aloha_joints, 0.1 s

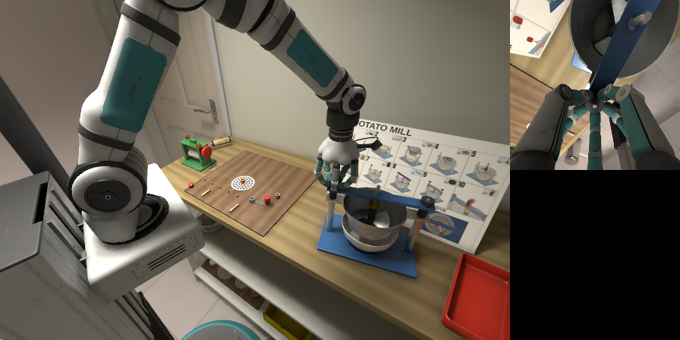R joints 15 28 104 0 48 167, 569 -132 1219, 0 0 -100, -100 3 0, 22, tips 0 -19 146, 19 -6 146, 12 15 146, -11 16 145, -19 -6 145. Torso joints 956. Base. Camera 96 -456 1650, 44 70 -56, 81 -58 -10
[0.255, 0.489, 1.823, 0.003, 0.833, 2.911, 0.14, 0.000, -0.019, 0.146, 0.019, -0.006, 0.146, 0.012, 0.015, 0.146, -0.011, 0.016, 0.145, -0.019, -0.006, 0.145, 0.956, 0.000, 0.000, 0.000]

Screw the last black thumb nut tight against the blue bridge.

[0.254, 0.487, 1.822, 0.003, 0.835, 2.908, 0.05, 0.000, -0.009, 0.141, 0.006, -0.003, 0.139, 0.002, 0.005, 0.139, -0.003, 0.005, 0.138, -0.007, -0.005, 0.139, 0.956, 0.000, 0.000, 0.000]
